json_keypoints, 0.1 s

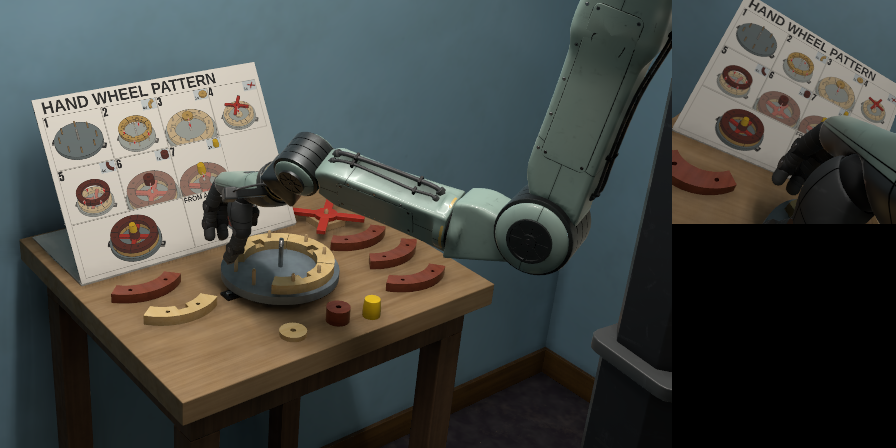R 597 244 89, 21 13 -97, 98 -7 20, 38, tips 20 28 149, 31 84 150, 8 85 150, -14 49 80. Base. Camera -701 858 854, 75 -48 -45, -51 -86 6
{"arm": {"points": [571.4, 227.7, 204.7, 568.2, 245.7, 82.6, 624.9, 241.9, 94.4], "thumb": [19.6, 27.6, 149.0], "index": [31.0, 84.2, 150.4], "middle": [8.1, 85.2, 149.9], "ring": [-13.5, 48.8, 79.9]}, "base": [0.0, 0.0, 0.000]}

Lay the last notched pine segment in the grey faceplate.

{"arm": {"points": [537.0, 265.3, 199.6, 542.9, 290.3, 78.8, 598.8, 288.7, 95.2], "thumb": [19.4, 27.7, 149.0], "index": [31.0, 83.9, 150.0], "middle": [8.1, 86.0, 149.2], "ring": [-13.5, 48.8, 79.2]}, "base": [0.2, 0.0, 0.000]}
